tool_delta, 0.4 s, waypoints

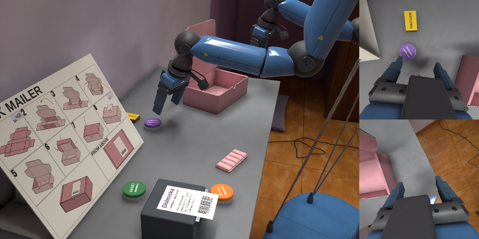R 307 452 1394, -21 97 16, 60 0 80, 84. L -37 499 1025, -28 94 19, 59 1 81, 84. Base. Camera 575, 0 47 88, 100 -1 0

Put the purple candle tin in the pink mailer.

R500500500499499500500 L504467510501499500500 B500500500
